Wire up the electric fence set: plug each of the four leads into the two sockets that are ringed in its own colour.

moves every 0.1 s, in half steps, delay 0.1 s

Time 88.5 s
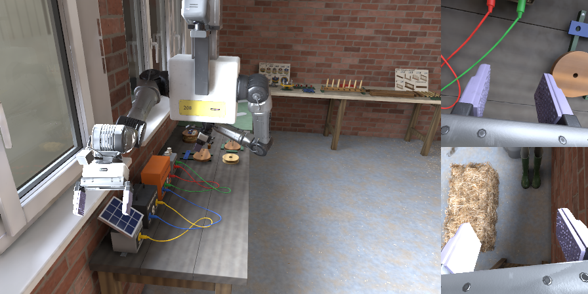C524 R434604387505571430400500493094e422598497 L472686655460592504510500599056e561659614

L502500500
hold
hold
hold
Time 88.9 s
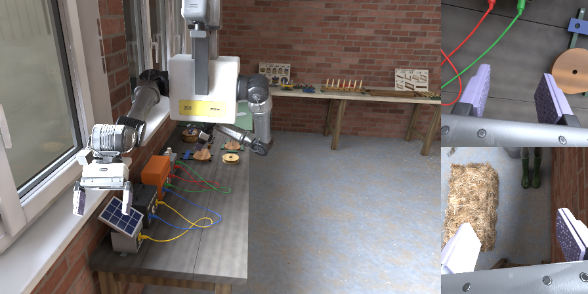C524 R434604387505571430400500493094e422598497 L473685655460592504510501599056e562659614

hold
hold
hold
hold
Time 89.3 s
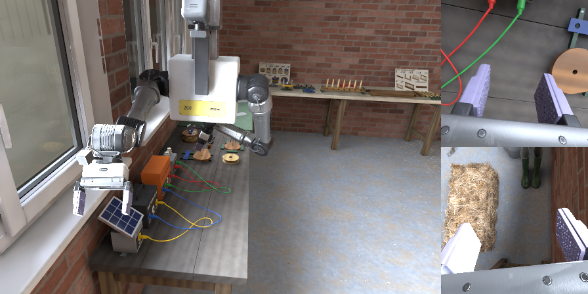C524 R434604387505571430400500493094e422598497 L473685655460592503510501599056e562659614

hold
hold
hold
hold
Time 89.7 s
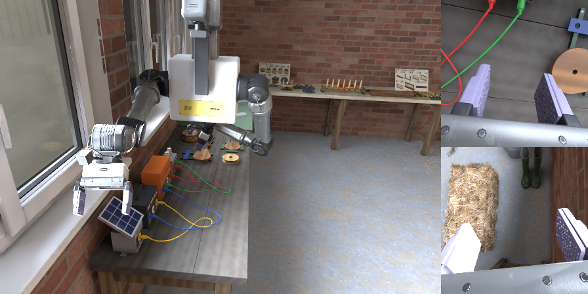C524 R434604387505571430400500493094e422598497 L473685655460592503510501599056e562659614

done
